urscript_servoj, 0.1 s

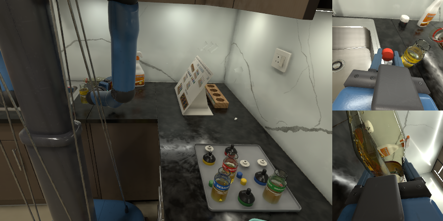R joints -46 -2 73 81 57 -150, 520 -28 126, 98 -18 -4, 1 -17 98, 78. L joints 18 -19 96 68 -33 -78, 492 232 90, 90 -23 -38, -25 -97 0, 31. Torso joints 830. Base. Camera -675 -368 616, 88 -1 -48, 1 -100 5
servoj([-0.7992, -0.0289, 1.2809, 1.4058, 0.9947, -2.6156]) # right
rq_move(43) # right
servoj([0.3118, -0.3229, 1.6800, 1.1800, -0.5674, -1.3540]) # left
rq_move(170) # left
set_torso([0.830])
set_base([0.000, 0.000, 0.0000])

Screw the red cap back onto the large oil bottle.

servoj([-0.7999, -0.0297, 1.2829, 1.4054, 0.9959, -2.6200]) # right
rq_move(53) # right
servoj([0.3123, -0.3237, 1.6805, 1.1811, -0.5676, -1.3553]) # left
rq_move(185) # left
set_base([0.000, 0.000, -0.0005])
